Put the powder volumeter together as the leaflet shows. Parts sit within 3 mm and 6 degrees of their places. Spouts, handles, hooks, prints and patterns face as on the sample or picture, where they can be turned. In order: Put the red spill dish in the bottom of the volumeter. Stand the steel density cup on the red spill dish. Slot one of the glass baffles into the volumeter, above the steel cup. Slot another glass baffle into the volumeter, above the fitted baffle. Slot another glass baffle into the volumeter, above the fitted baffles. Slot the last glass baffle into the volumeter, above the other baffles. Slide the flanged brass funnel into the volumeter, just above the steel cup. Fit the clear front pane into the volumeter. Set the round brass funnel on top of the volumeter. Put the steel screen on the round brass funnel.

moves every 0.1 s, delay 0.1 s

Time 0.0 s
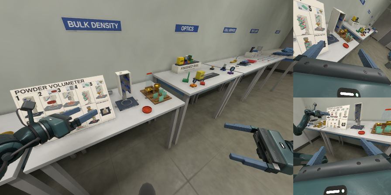C533 R571574303411517543542489590110e614591209 L437566330542518589590479461110e394600224

hold
R500498500 L500498500
R500492500e500492500 L500492500e500492500
R500484500e500484500 L500484500e500484499
R500478500e500479500 L500478500e500479500
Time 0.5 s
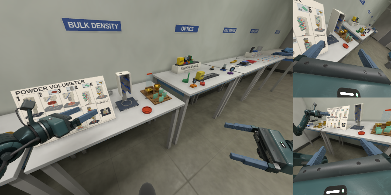C533 R571574302411517543542489590110e614592209 L437566330542518589590479461110e393601224

R500474500e501478501 L500474500e498478503
R500475500e502478501 L500474500e498478503
R500478500e501479500 L500478500e499479501
R500481500e500480500 L500481500e501480499
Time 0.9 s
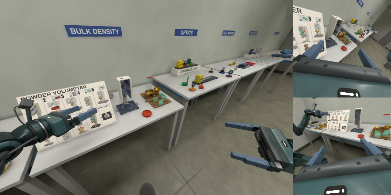C533 R571572302411517543542489590110e614592209 L437564330542518589590479461110e393601225

R500480500e500480500 L500480500e501480499
R500480500e500480500 L500480500e500479500
R500480500e500480500 L500481500e500480499
R500481500e500480500 L500481500e501480499
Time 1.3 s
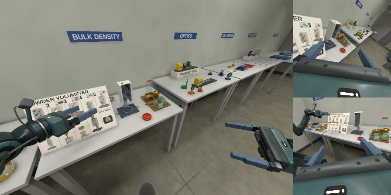C533 R571572303411517543542489590110e614591209 L437565330542518589590479461110e393600225

R500483500e499480499 L500483500e502480497
R500488500e497483498 L500488500e503483495
hold
hold
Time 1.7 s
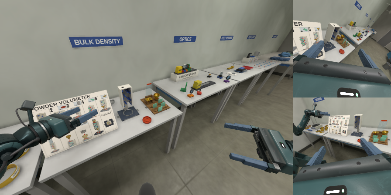C533 R571574303411517543542489590110e614592209 L437567330542518589590479461110e393601224

hold
hold
hold
hold
B501503500
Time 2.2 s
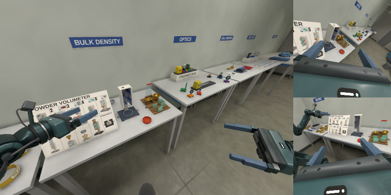C533 R571574303411517543542489590110e613591209 L437567330542518589590479461110e394600223

B503507500
B506512500
B509517500
B511522500
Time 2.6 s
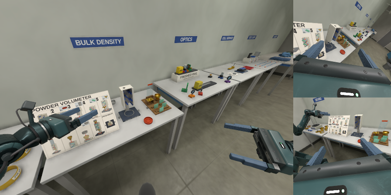C533 R571574303411517543542489590110e614591209 L437566330542518589590479461110e394600223

B512525500
B513529500
B515532500
B517534501
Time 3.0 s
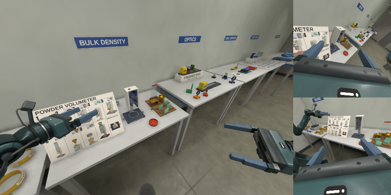C533 R571574303411517543542489590110e615591208 L437566330542518589590479461110e395600223

B517535501
B518537500
B518538500
B518538500
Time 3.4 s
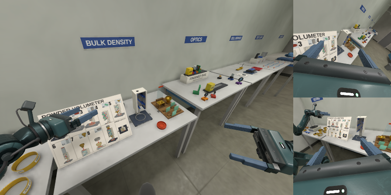C533 R571574303411517543542489590110e615591208 L437566330542518589590479461110e396600223

B518537500
B517535500
B516533501
B515531501
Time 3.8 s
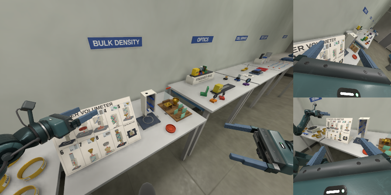C533 R571574303411517543542489590110e615591208 L437567330542518589590479461110e396600223

B513528500
B511524500
B510520500
B508516500
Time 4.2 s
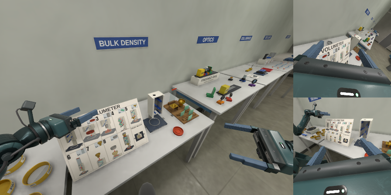C533 R571574303411517543542489590110e615591208 L437567330542518589590479461110e395600223

B506511500
B503506500
hold
hold
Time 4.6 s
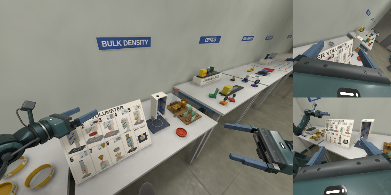C533 R571574303411517543542489590110e614591209 L437567330542518589590479461110e394600223

hold
hold
L493499501499501501500
L483499501498502503500
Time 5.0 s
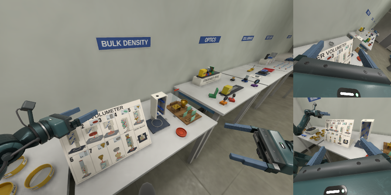C533 R571574303411517543542489590110e613591209 L437566330543518589590479461110e394600223

L469500503497504505500
L457500506496505507500
L449501509495505508500
L447504511495506508460
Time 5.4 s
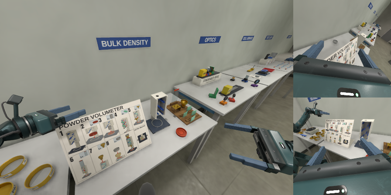C533 R571574303411517543542489590110e614591209 L422566332546526585589484457110e386592222

L448508514496506508460
L450513517496505508460
L454522519496504507460
L459530520496504507467
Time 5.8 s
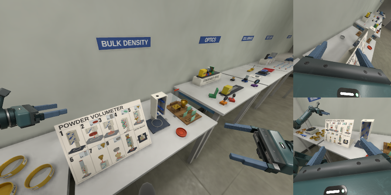C533 R571574303411517543542489590110e613591209 L401571338550537578586491450087e379584227

L465538520496504507500
L472544519497504506500
L480550517497503505500
L486552515497502505500
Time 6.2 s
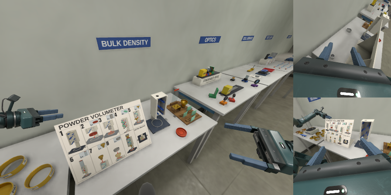C533 R571574303411517543542489590110e613591209 L387587346552544573583495444058e377581235

L492554513497502505500
L496555511498502504500e514517518
L500555510498502504500e516518517
L502555508498502503500
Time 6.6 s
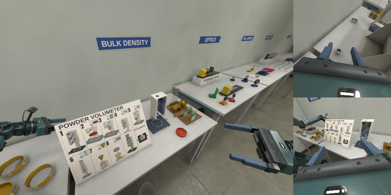C533 R571574303411517543542489590110e613591209 L384614353552550569580499441058e383588245

L504552506499501502500
L505548505499501502500
L504536504
L503522503
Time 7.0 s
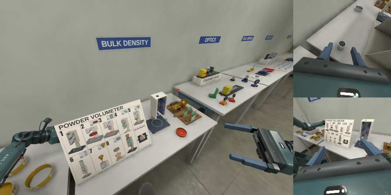C533 R571574303411517543542489590110e613591209 L386634355552552567579500439058e389593251

L501510501
hold
hold
hold
hold
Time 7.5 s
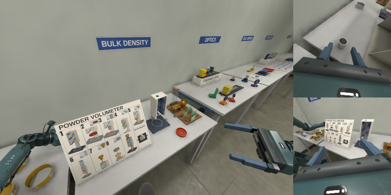C533 R571574303411517543542489590110e613591209 L386636356552553568580500439058e390594252

L504502504
L508506509
L512510513500500501500
L512512515
L511511513
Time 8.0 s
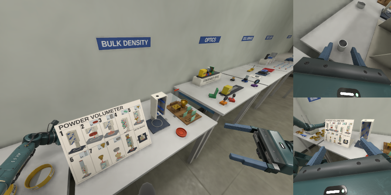C533 R571574303411517543542489590110e613591209 L389639359551553568580500439058e392595255

L508509510
L504506505
hold
hold
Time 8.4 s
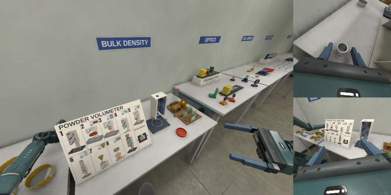C533 R571574303411517543542489590110e613591209 L393642363551553568580500439058e395596260

L500500500500500500469
hold
hold
hold
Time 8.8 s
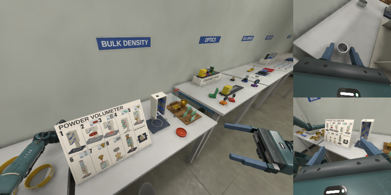C533 R571574303411517543542489590110e613591209 L393643363551553568580500439040e395596260

hold
hold
L500499500
L500493500500500500493
L500484500500500500504
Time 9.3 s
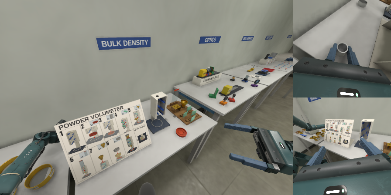C533 R571574303411517543542489590110e613591209 L393642363551553568580500439032e395596260

L501470502500501500500
L503457504
L506449507500502499500e489489500
L509448509500503499500
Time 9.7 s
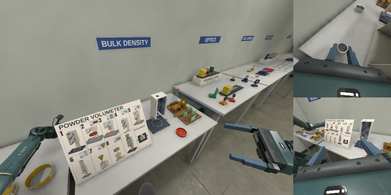C533 R571574303411517543542489590110e613591209 L394631364552553567579500439032e391593257

L512448511500503500500
L515449510500503500500
L518449507500503499500
L521449505501503499500
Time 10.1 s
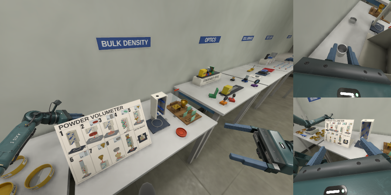C533 R571574303411517543542489590110e613591209 L400606368555554564576500435031e386585261

L524451502501503500500
L527453499500503500500
L531456494500503499500e498492506
L534459489500503499500
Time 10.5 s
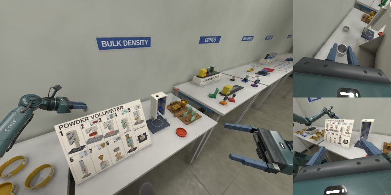C533 R571574303411517543542489590110e613591209 L409587369557554562573500432031e384581264

L538465483
L540471478501502500500
L542478474501503499500
L542483471500503499500
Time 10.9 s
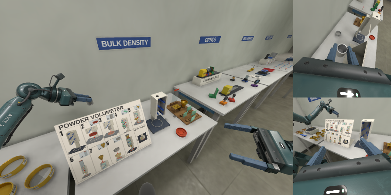C533 R571574303411517543542489590110e613591209 L425572362559553560571500430031e383578263

L543489468500503499500
L543494467500503500500e500505494
L541497468
L538498471500502499500
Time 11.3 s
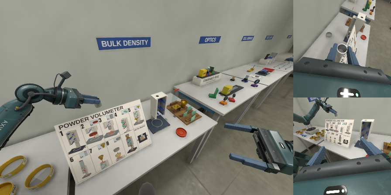C533 R571574303411517543542489590110e613591209 L443567348561553558569500427031e381579260

L529500478500502499500
L518500487
L508500495
hold
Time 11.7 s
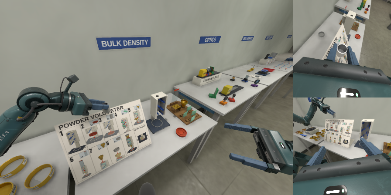C533 R571574303411517543542489590110e613591209 L455567339563553557567500426031e382580259

L500500500
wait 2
B500499500
B501497502
B501494504
